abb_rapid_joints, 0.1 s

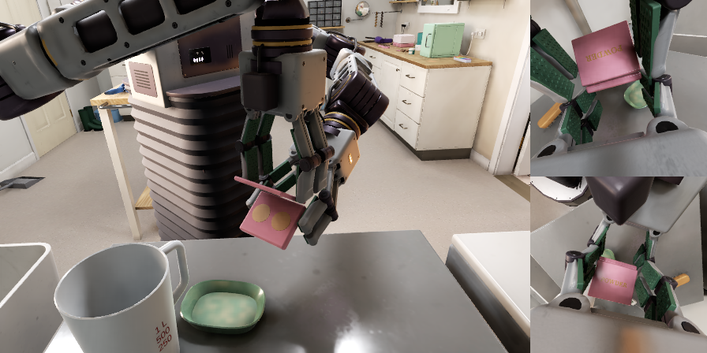R joints 77 47 -63 84 -102 107 -61, 640 -312 205, -1 -2 -100, 100 8 -1, 71. L joints 70 -2 -77 57 -73 38 -48, 640 -312 143, 9 -88 -47, -100 -10 -1, 71. Torso joints 354. Camera 897 -592 393, -64 62 -44, 71 70 -5
T_ROB_R: MoveAbsJ [77.2,47.0,-63.1,84.5,-101.7,107.0,-61.2], vmax, fine, tool0;
T_ROB_R: g_MoveTo 70.7;
T_ROB_L: MoveAbsJ [70.2,-2.1,-76.9,57.4,-73.5,38.3,-48.1], vmax, fine, tool0;
T_ROB_L: g_MoveTo 70.8;
Set_torso [354.0];

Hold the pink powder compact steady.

T_ROB_R: MoveAbsJ [77.2,46.7,-63.1,84.2,-101.2,107.1,-61.5], vmax, fine, tool0;
T_ROB_R: g_MoveTo 61.2;
T_ROB_L: MoveAbsJ [70.2,-2.1,-76.9,57.3,-73.5,38.3,-48.0], vmax, fine, tool0;
T_ROB_L: g_MoveTo 61.3;
